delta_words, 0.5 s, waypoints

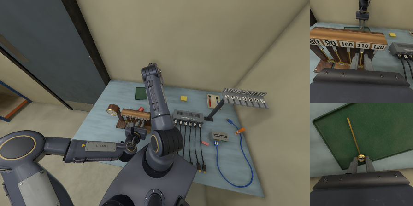R -16 721 732, 0 100 2, -98 0 20, 23. L -87 601 296, 16 47 87, 98 0 -18, 16. Base. Head -53 53. Camera 740, 0 80 60, 100 0 0

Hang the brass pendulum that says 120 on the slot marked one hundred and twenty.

R left 100 up 109 near 84 tipnear 5 cw 23 tipleft 11 close 23 L left 109 up 70 near 48 tipnear 10 ccw 23 tipright 12 B500500500 E500500
